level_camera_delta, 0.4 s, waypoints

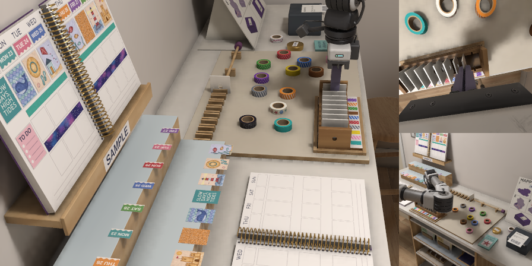R 282 564 1062, -1 100 4, 21 -4 98, 2. Camera 647, -4 53 84, 100 8 0

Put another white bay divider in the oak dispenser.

R499502500498500500498
